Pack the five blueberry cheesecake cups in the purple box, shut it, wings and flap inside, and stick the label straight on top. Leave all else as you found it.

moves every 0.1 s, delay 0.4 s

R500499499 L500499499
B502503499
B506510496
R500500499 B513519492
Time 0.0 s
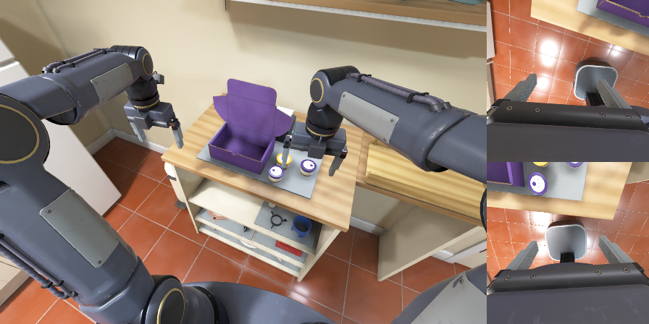C548 R539610339500600500597500475110e560535266 L438611366500600500597500475110e428538289

B519529489
B525538485
B531546482
B534550480
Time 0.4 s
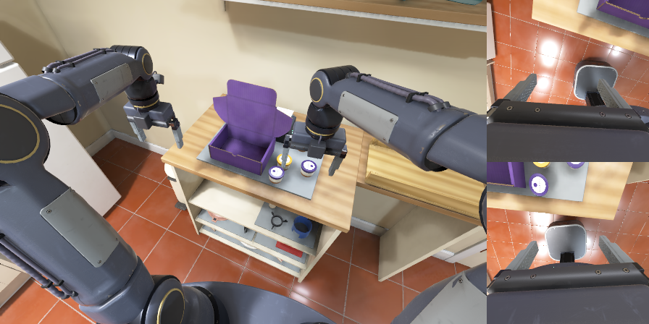C548 R539610340500600500597500475110e560535266 L437611366500600500597500475110e428538289

B537554479
B539556477
B540558476
B539556477
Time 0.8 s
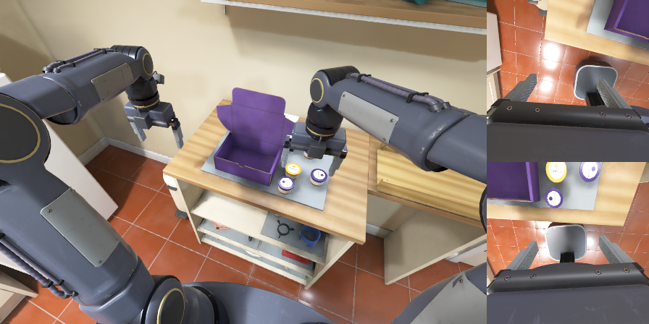C548 R539610340500600500597500475110e562535264 L438611366500600500597500475110e430538287

L501499498 B536553479
R501499498 B532548481
B528542483
B523534486
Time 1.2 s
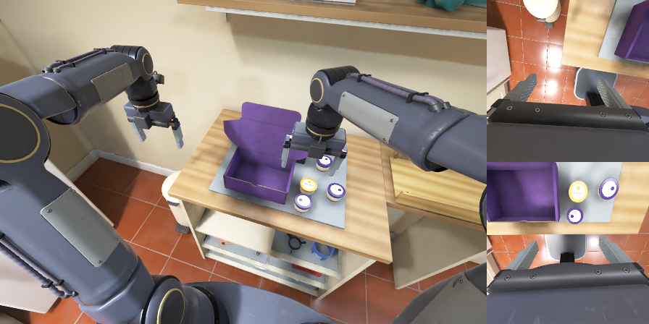C548 R539611339500600500597500475110e562535263 L438611366500600500597500475110e430538286

B517524490
B510515494
hold
hold
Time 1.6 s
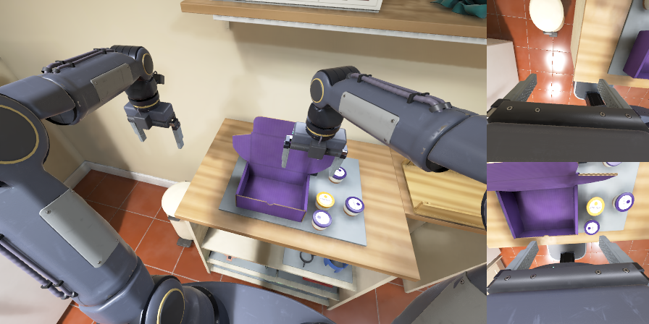C548 R539610339500600500597500475110e562535264 L438611365500600500597500475110e430538287

hold
hold
hold
hold
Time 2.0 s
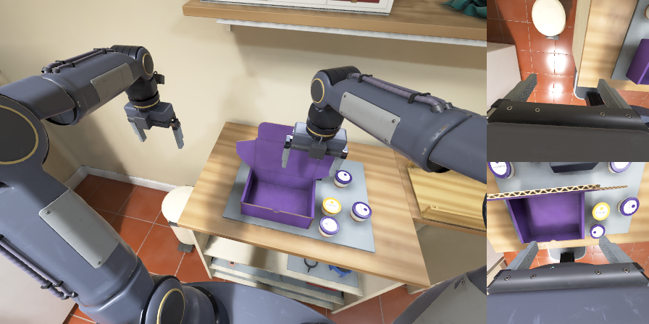C548 R539610339500600500597500475110e560535265 L438611365500600500597500475110e429538288

hold
R506503498501500500460
R513507498502500500500
R523513496503500499500
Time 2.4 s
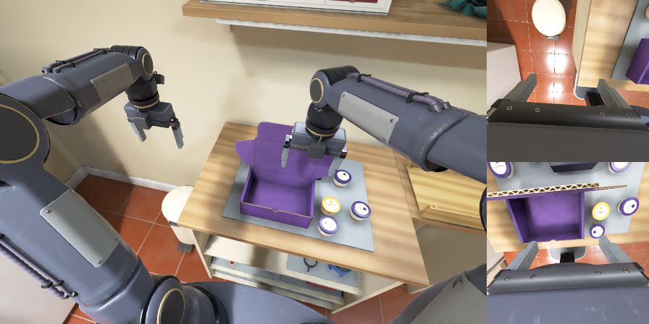C548 R539611339500600500597500475110e560535266 L438611366500600500597500475110e428538289

R531518495504500499500
R541523494506500499500
R548527494507500498500
R551529493508500498500
R551530493508500498500
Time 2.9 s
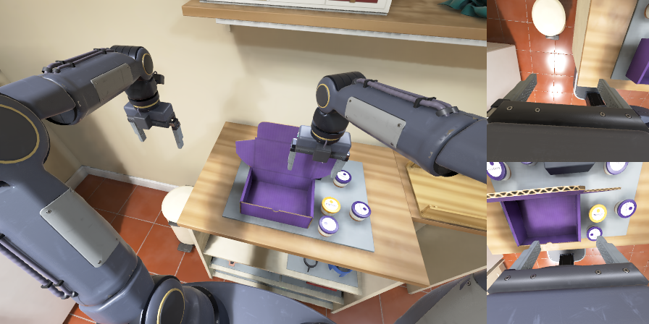C548 R544613339501600502597500475094e562535264 L438611366500600500597500475110e428538289

R550530494507500498500
R549529494507500498500
R545526494507501498500
R536520495506501499500
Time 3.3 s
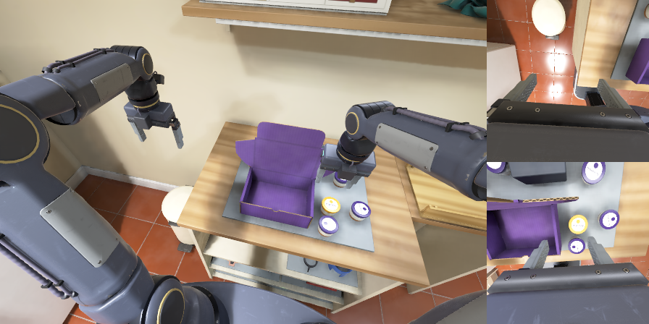C548 R562624337503599511597500475070e568534259 L438611366500600500597500475110e428538289

R526514496504500499500
R517509497
R508504498501500499500
hold
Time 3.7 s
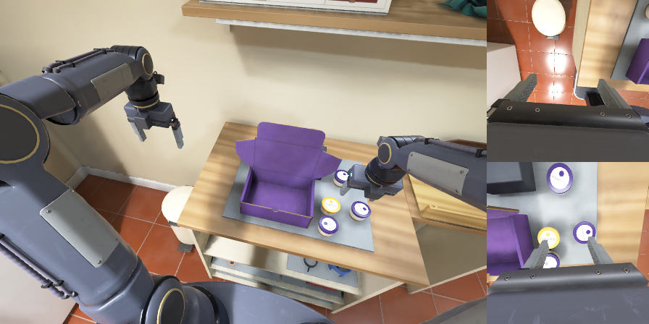C548 R582637334505598521597500475070e574535257 L438611366500600500597500475110e428538289

hold
hold
hold
hold
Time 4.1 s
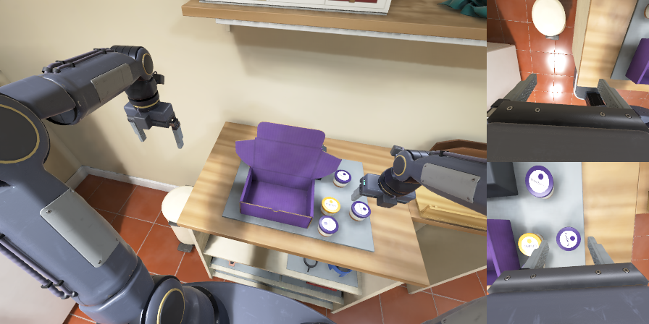C548 R590641333506597525597500475070e576536258 L438611366500600500597500475110e428538289

R500499498
hold
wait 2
R500504500
R500509500
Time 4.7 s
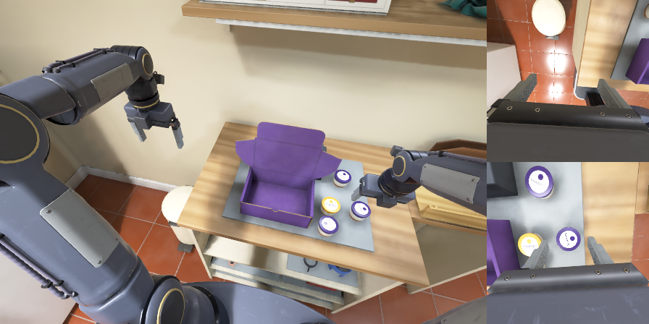C548 R590641333507597525597500475070e576536258 L438611366500600500597500475110e428538289

R500517500
R500523500
R500526499
R500525499
R500518499
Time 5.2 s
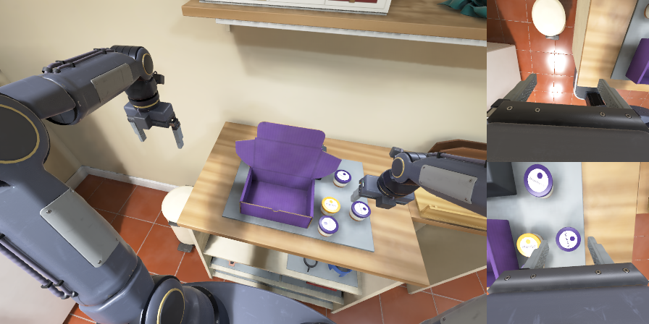C548 R590643333507597525597500475070e576537259 L438611366500600500597500475110e428538289

R500512499
hold
R500502499
hold
